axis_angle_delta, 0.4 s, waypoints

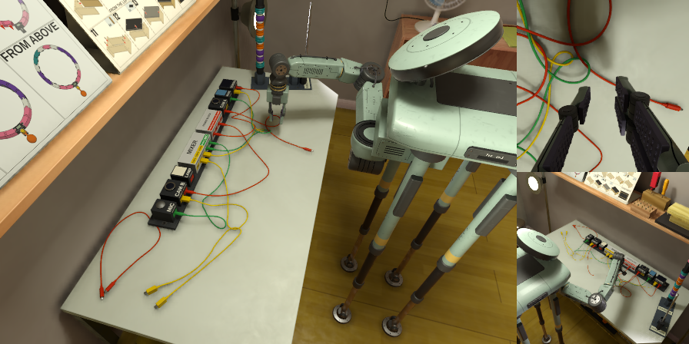R 602 -219 109, 1 -1 -100, -99 -15 -1, 30. Base. Camera 333 874 984, 21 -65 -73, -95 -30 -1

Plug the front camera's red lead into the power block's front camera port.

position: -9.5 2.6 -0.5; rotation: 0.01 0.01 1.00 46.4
base: 0.0 0.0 0.0
